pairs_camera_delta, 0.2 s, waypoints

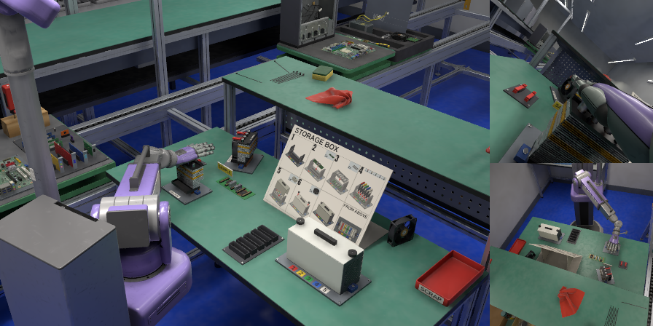R -193 13 2083, 35 58 74, 64 -72 26, 26, tips 56 104 74, 27 141 91, 4 150 97, -17 142 93, -40 121 81. Base. Camera 1165, 0 -86 -52

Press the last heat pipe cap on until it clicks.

position x=+0 y=-4 z=-3 rotation rx=-0.2 ry=+0.3 rz=-0.5 grip=+1 thumb thumb_x=+2 thumb_y=-1 thumb_z=+0 index index_x=+0 index_y=+0 index_z=+0 middle middle_x=+0 middle_y=+0 middle_z=+0 ring ring_x=+0 ring_y=+0 ring_z=+0 little little_x=+0 little_y=+0 little_z=+0
